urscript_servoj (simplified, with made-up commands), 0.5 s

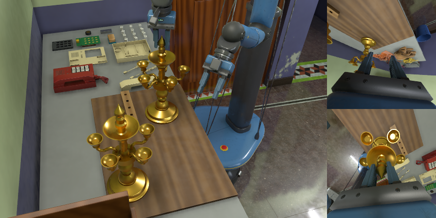R joints -43 55 57 0 -112 165, 538 210 359, 0 0 -100, 85 -53 0, 30. L joints 30 -5 125 0 -79 0, 467 440 269, 57 33 -75, -50 87 0, 48. Torso joints 793. Base. Camera 978 1153 955, -32 -68 -66, -90 43 0
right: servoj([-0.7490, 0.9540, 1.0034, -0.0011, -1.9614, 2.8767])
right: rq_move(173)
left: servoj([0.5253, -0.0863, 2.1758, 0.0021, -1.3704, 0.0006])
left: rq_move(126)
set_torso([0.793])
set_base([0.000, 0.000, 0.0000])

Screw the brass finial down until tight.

right: servoj([-0.7485, 0.9536, 1.0042, -0.0022, -1.9632, 2.7006])
right: rq_move(143)
set_base([0.000, 0.000, -0.0001])
